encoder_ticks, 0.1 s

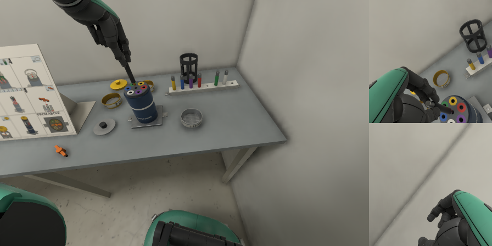R joints 146 4 -30 57 30 -110 25, 481 -95 686, 58 0 -82, 82 -1 58, 17, tips 15 24 124, 15 70 126, 6 43 74, -10 40 66, -22 39 60. L joints 149 70 -106 123 82 -91 69, 484 261 239, 0 0 -100, -95 -32 0, 5, tips 15 -36 124, 24 -56 125, 5 -56 126, -10 -43 56, -22 -42 51. Torso joints 154. Base. Head 13 38. Camera 188 20 386, 60 18 -78, 22 -97 -5
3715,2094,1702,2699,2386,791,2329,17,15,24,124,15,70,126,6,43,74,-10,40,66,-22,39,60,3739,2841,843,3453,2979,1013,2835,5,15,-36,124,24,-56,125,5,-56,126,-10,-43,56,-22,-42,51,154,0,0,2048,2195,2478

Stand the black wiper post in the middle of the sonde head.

3715,2094,1702,2700,2386,791,2329,18,15,24,124,15,70,125,6,43,74,-10,40,66,-21,39,60,3737,2835,841,3460,2968,1009,2842,0,15,-48,121,23,-51,124,5,-50,123,-11,-43,56,-22,-42,51,154,0,0,2048,2195,2478
